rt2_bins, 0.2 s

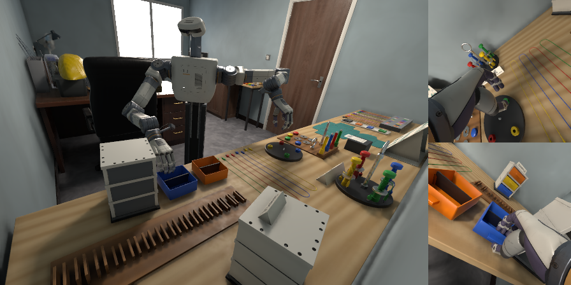R 682 -14 824, 24 20 -95, 71 63 31, 30, tips 15 24 124, 21 69 125, 5 69 125, -12 70 122, -28 72 109. L 434 502 981, 4 2 -100, -73 -68 -4, 30, tips 15 -24 124, 23 -69 125, 6 -69 125, -10 -40 66, -21 -39 60. Base. Camera 1374 176 1314, -90 0 -44, -5 100 8

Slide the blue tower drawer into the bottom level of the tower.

0 128 128 127 128 128 128 174 128 128 128 128 128 128 128 128 128 128 128 128 128 128 128 128 128 128 128 128 128 174 128 128 128 128 128 128 128 128 128 128 128 128 128 128 128 128 128 128
